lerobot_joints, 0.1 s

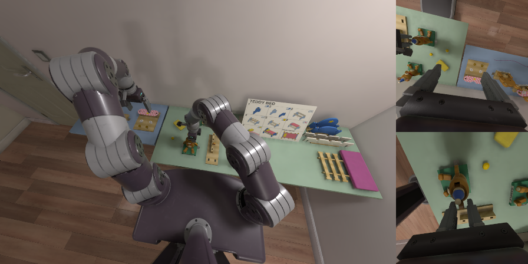R joints -39 55 17 79 -3 29 133, 410 92 139, 0 -3 -100, 100 -2 0, 26. L joints 27 14 24 88 0 54 -27, 419 376 382, 0 0 -100, 0 100 0, 94. Torso joints 813. Base. Camera 9 12 916, 50 7 -86, 14 -99 0
{"right_j1.pos": -39.4, "right_j2.pos": 55.1, "right_j3.pos": 17.3, "right_j4.pos": 79.5, "right_j5.pos": -2.9, "right_j6.pos": 29.2, "right_j7.pos": 133.3, "right_grip.pos": 28, "left_j1.pos": 27.5, "left_j2.pos": 14.1, "left_j3.pos": 23.8, "left_j4.pos": 87.9, "left_j5.pos": 0.0, "left_j6.pos": 54.3, "left_j7.pos": -27.5, "left_grip.pos": 100, "t1.pos": 813.0, "forward.pos": 0.0, "left.pos": 0.0, "turn_left.pos": 0.0}

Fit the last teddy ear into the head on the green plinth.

{"right_j1.pos": -39.5, "right_j2.pos": 54.8, "right_j3.pos": 17.4, "right_j4.pos": 79.8, "right_j5.pos": -3.1, "right_j6.pos": 28.9, "right_j7.pos": 133.5, "right_grip.pos": 28, "left_j1.pos": 27.4, "left_j2.pos": 13.8, "left_j3.pos": 23.9, "left_j4.pos": 88.1, "left_j5.pos": 0.0, "left_j6.pos": 54.3, "left_j7.pos": -27.4, "left_grip.pos": 100, "t1.pos": 813.1, "forward.pos": 0.3, "left.pos": 0.2, "turn_left.pos": 0.0}
